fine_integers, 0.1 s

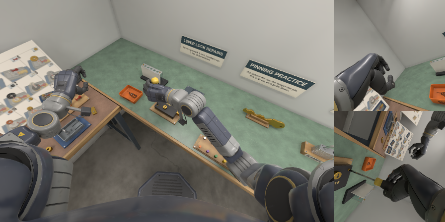R 502 81 187, 89 18 -41, -22 98 -4, 25, tips 14 25 124, 20 64 126, 4 65 125, -13 64 120, -28 62 109. L 478 364 250, 76 4 -64, -64 -3 -77, 6, tips 18 -32 107, 18 -62 108, 7 -43 74, -10 -40 66, -21 -39 60. Base. Head 3 58. Camera 102 6 636, 53 3 -85, 5 -100 0
50242,8073,18732,-2407,19762,1055,2510,1445,2478,12432,2046,6438,12553,441,6538,12472,-1340,6391,12036,-2757,6184,10865,47847,36388,24999,-17395,16541,-7733,586,1774,-3201,10679,1777,-6226,10800,658,-4348,7425,-1004,-3986,6588,-2114,-3904,5962,0,0,0,545,10121

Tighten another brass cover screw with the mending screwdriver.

50265,8110,18765,-1981,19813,765,1036,1443,5915,11118,2014,4498,11853,445,5806,12235,-1319,6175,11964,-2781,6038,10909,47801,36413,25009,-17394,16538,-7737,616,1772,-3193,10680,1758,-6196,10793,655,-4359,7446,-1006,-3979,6590,-2077,-3903,5955,-2,2,-1,552,10118
